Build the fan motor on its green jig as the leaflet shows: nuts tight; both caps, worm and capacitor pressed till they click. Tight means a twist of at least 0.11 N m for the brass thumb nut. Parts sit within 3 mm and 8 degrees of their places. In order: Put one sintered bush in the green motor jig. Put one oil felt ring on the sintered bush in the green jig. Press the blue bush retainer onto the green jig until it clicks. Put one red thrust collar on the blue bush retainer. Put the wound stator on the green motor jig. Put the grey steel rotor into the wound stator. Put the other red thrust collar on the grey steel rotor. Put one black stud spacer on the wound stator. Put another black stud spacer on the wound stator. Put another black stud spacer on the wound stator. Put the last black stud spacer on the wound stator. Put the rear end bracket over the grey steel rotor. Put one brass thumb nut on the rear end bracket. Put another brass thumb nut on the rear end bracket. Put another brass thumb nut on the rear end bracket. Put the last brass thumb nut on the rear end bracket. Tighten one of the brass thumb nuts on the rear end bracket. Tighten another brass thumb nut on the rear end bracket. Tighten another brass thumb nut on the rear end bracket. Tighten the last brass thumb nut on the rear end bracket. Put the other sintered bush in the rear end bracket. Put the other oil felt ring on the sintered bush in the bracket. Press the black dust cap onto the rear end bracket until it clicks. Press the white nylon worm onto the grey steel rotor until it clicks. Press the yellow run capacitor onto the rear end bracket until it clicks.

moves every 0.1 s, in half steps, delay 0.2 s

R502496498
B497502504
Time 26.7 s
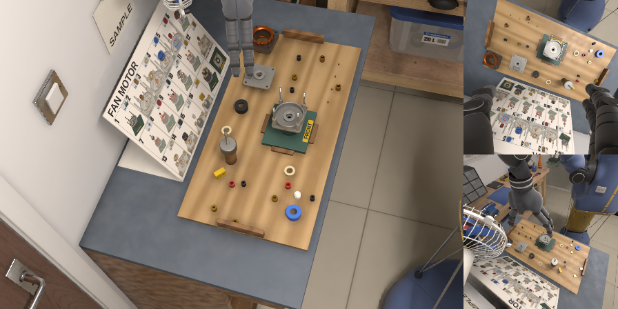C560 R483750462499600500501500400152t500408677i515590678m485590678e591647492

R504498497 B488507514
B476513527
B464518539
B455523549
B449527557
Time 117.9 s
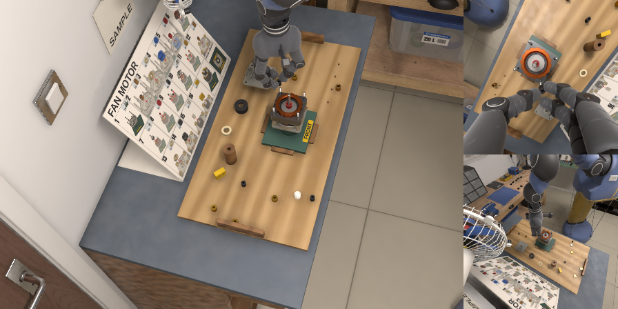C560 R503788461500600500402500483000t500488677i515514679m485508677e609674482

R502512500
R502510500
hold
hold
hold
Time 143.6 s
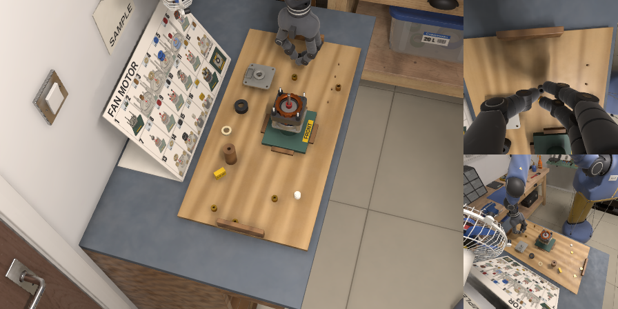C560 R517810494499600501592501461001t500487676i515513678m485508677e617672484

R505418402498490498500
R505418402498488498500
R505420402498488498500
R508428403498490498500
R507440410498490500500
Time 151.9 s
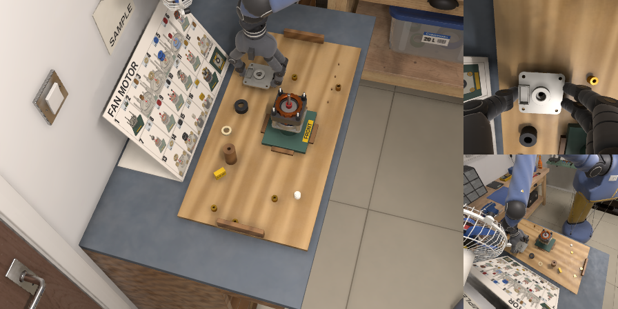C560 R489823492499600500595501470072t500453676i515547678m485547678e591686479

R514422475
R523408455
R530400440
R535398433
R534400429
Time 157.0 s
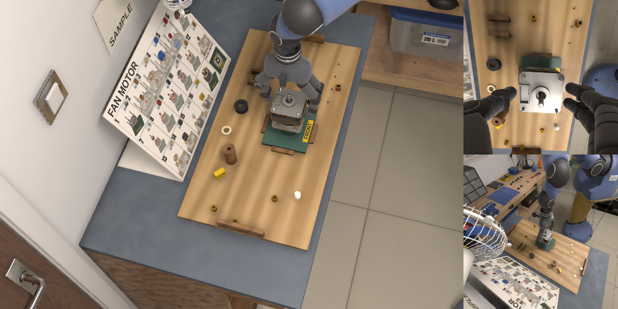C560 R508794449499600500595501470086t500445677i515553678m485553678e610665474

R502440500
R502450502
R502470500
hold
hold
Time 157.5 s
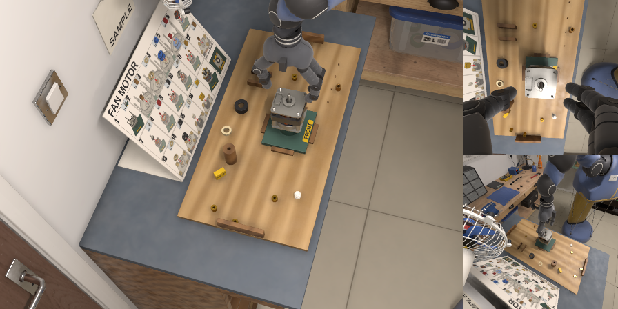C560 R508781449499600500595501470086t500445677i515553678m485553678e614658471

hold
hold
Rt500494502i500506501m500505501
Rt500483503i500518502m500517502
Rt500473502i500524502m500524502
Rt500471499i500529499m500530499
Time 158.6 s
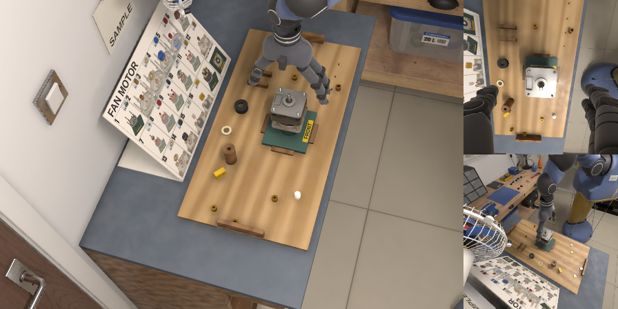C560 R508781449499600500595501470152t500408677i515590678m485590679e614658470

R504488510500496500500t500513500i500488500m500488500
R506486521500492500500
R507506539500488500500t500509499i500490499m500490499
R508532556500482500500t500507499i500490499m500490499
R508554568500478500500t500506500i500489500m500489500
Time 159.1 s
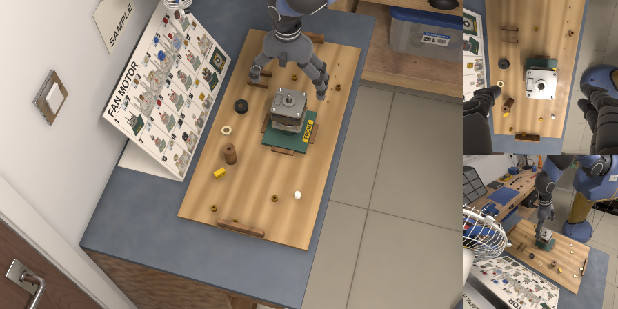C560 R509780453499600500597500474136t500420677i515579679m485578679e615658471

R508562572500478502500t500506500i500488500m500488500
R510564571500478502500t500507500i500488500m500488500
R512564571502478502500t500507500i500488500m500488500
R510564569502476502500t500508500i500488500m500488500
R510566567502476502500t500508500i500488500m500488500
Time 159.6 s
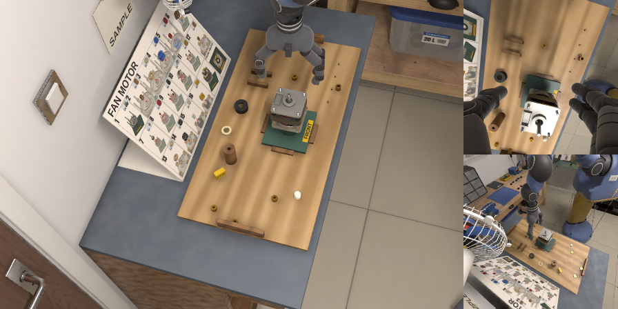C560 R511796471500600499600500494108t500431677i515561678m485561678e615665477

R507566566500478500500t500509500i500488496m500488496
R509562561500482500500t500509500i500488490m500488490
R508556547502486502500t500510500i500487483m500487483
R507546529502490502500t500509500i500489487m500489487
R504526511t500511493i500490492m500490492
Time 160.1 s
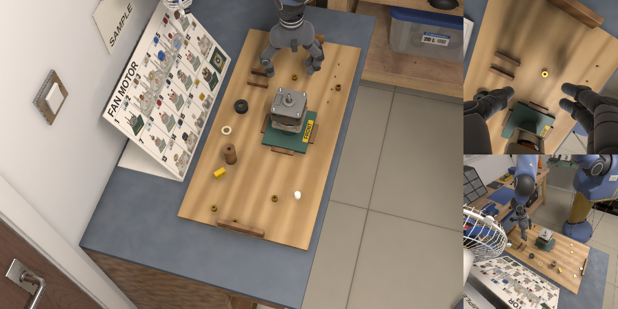C560 R512814489500600499599500513075t500443677i515541671m485540671e611673482

Rt500512488i500490497m500490497
Rt500512484i500494499m500494499
Rt500512488i500495500m500495500
Rt500509493i500497500
Rt500507498
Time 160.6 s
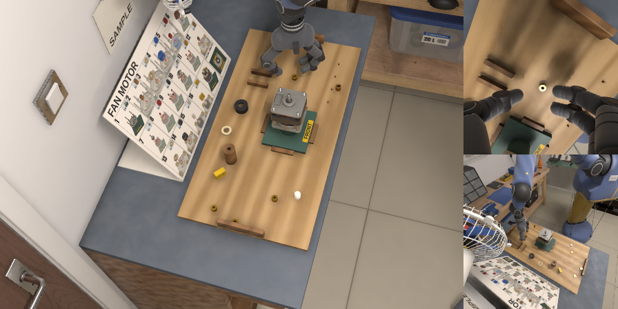C560 R513819491500600500599500517041t500463663i515526660m485526660e610675483

Rt500506500
Rt500505500
Rm500499500
R504498499t500504499i500498499m500497499
R504510499t500500499i500499500m500499500
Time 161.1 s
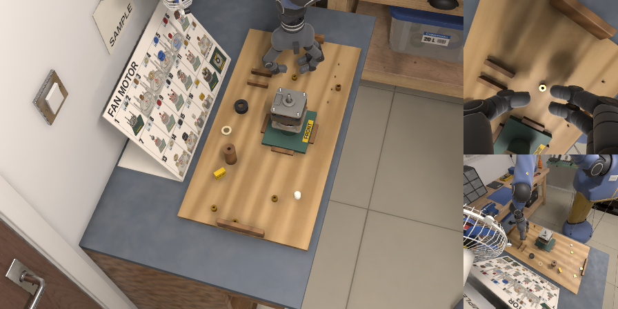C560 R513819491500600500599500517028t500473658i515524660m485524660e610675483

R502522500t500500501i500500501m500501500
R502526500i500501501
R502520500t500500501m500501500
R504508499
hold
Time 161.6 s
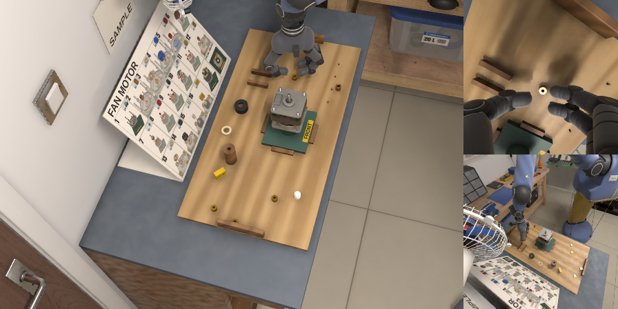C560 R513824491500600500599500517026t500475659i515523660m485523660e609678485

hold
hold
R502510500
R500524500
R502528500
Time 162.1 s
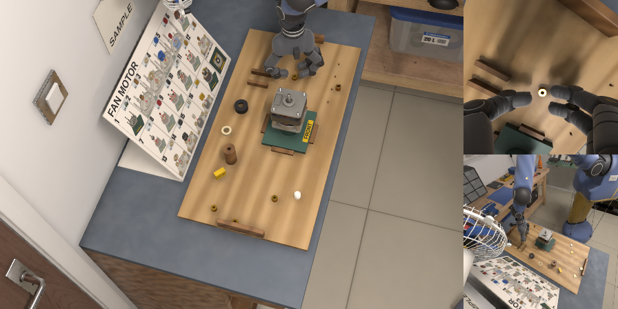C560 R513825491500600500599500517026t500475659i515523660m485523660e608679485

R502520498
R504510497
hold
hold
hold
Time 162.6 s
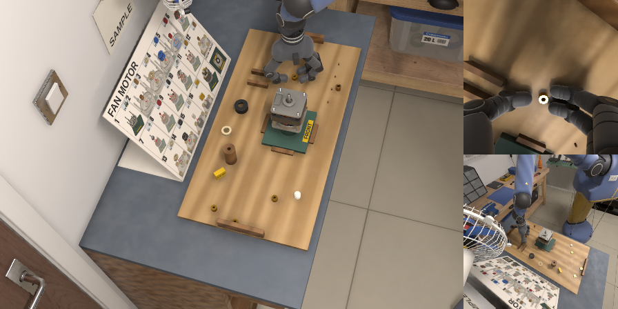C560 R513831492500600500599500517026t500475659i515523660m485523660e607682486

Rt500505500i500496500m500496500
Ri500495500m500495500
Rt500505500i500495500m500495500
Rt500503500i500495500m500495500
Rt500503500i500495500m500495500
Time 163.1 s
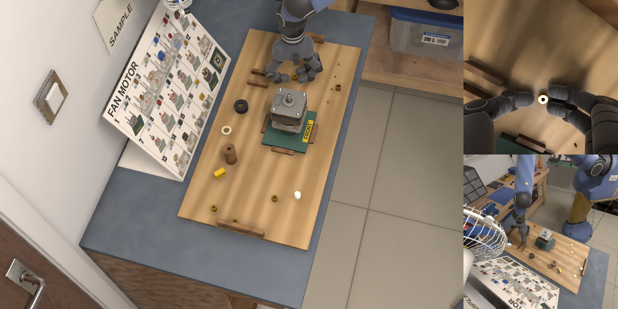C560 R513831492500600500599500517017t500479658i515519660m485519660e607682486

Ri500495500m500495500
Rt500503500i500495500m500495500
Rt500504500i500495500m500495500
Rt500504500i500495500m500495500
Rt500501500i500495500m500495500
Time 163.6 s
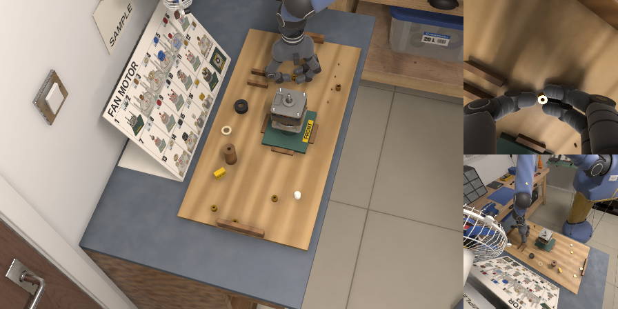C560 R513831492500600500599500517006t500484658i515512660m485512660e607682486

Ri500500499m500500499
Rt500501499i500500499m500499499
Rm500500499
Rt500503499i500498500m500498500
R502494498
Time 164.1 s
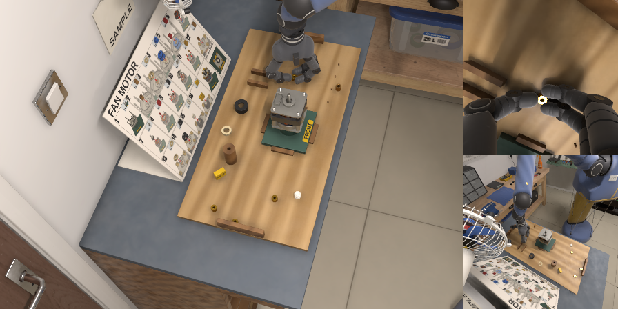C560 R513831492500600500599500517004t500485658i515510660m485511660e607682486

R501482496
R501468492
R496448478500498502500i500498499m500497498
R494432463
R489416447500498500500
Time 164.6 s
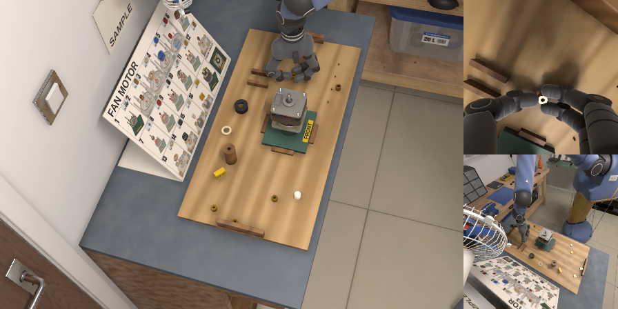C560 R512824489499600500598501517002t500485658i515510660m485510660e608679485

R483408434500496498500e491456461
R480404428e489454457
R482406428500496498500e491458459
R483412434e494462463
R485424438498498500500
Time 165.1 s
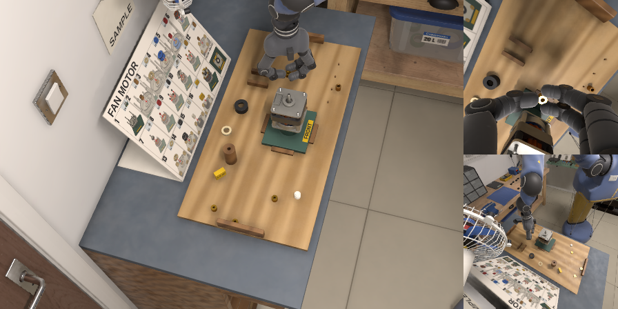C560 R507802473499600501598501520002t500485658i515510660m485510660e609665475

R487448445498498500500
R488472455500498500500
R490494467500498500500
R496508478
R503510491
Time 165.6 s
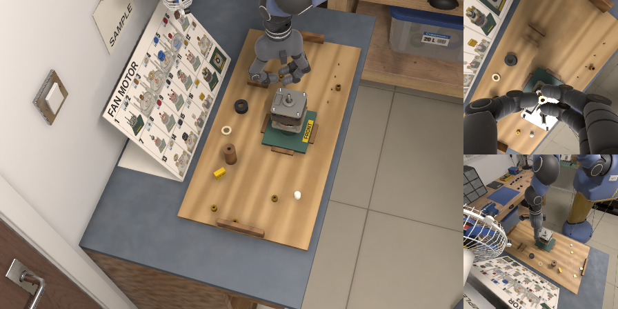C560 R503791460499600501598501522002t500485658i515509660m485510660e607659468

hold
hold
hold
R502496498
R502500498
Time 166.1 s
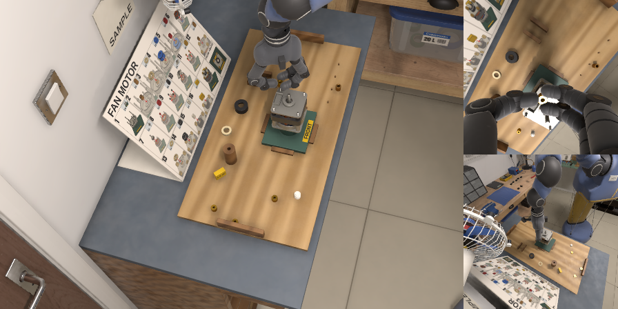C560 R503793459499600500598501522002t500485658i515509660m485510660e607660468

R502508500
R504512499
R504512499
R504510497
R504508497
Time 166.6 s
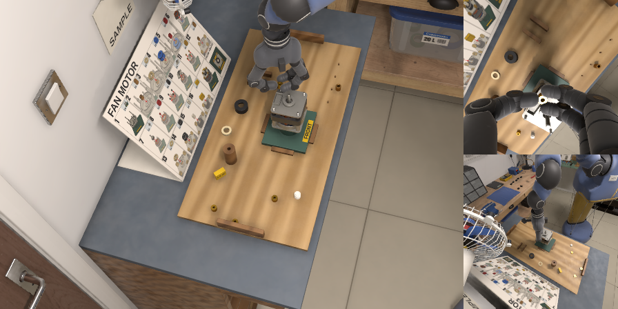C560 R502795459499600500598501522002t500485658i515509660m485510660e606661469

R502504498
hold
hold
Rt500501500
Ri500499500m500499500
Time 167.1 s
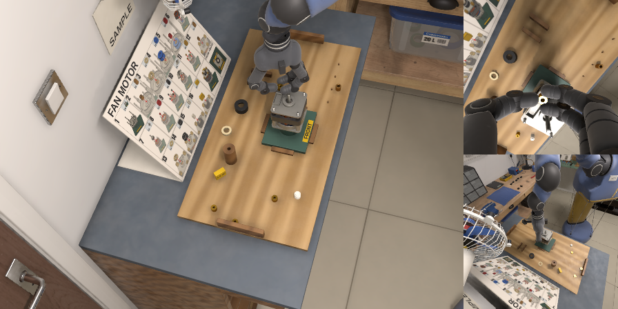C560 R502797459499600500598501522002t500485658i515509660m485510659e605662470

Rt500499500i500501500m500501500
Rt500498499i500503500m500502500
Rt500497499i500504500m500504500
R504498499t500496500i500505500m500505500
Rt500496500i500508500m500508501
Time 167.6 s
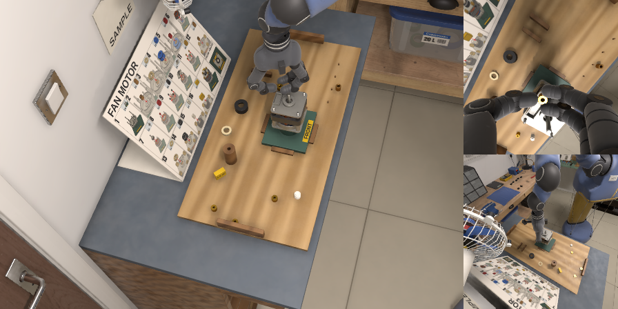C560 R502797459499600500598501522007t500483658i515512660m485512659e605662470

Rt500498501i500507500m500509502
Ri500504500
Ri500501500m500502501
Rm500499500
Rm500498500
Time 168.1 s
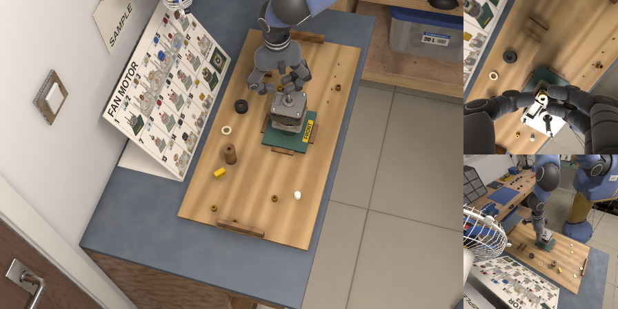C560 R502797459499600500598501522017t500480659i515519660m485519660e605662470

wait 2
R502470498t500495500i500504500m500505500
R503444491500498500500m500505500
R502430475500492500500
R500438453500486500500i500502500
R495462422500476500500e480490479
R493488398500468500500e465510488
